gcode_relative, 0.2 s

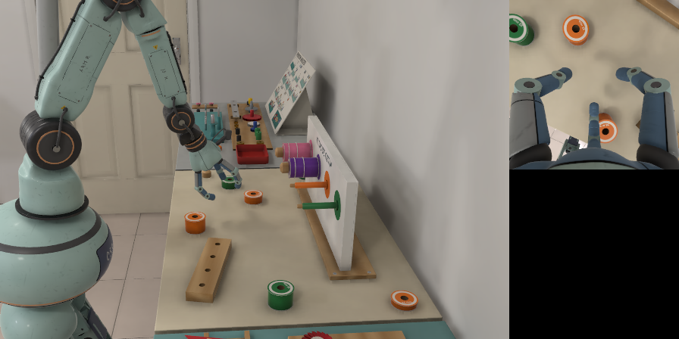R 385 178 96, 45 19 -87, 4 -98 -19, 73, tips 0 -45 147, 39 22 147, -38 22 146. Base. Camera 349 -1236 729, 8 92 -38, 100 -8 1

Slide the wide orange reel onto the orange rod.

G91 G1 X-36.8 Y-32.1 Z-3.5 A-4.3 B12.9 C0.2 S73.9
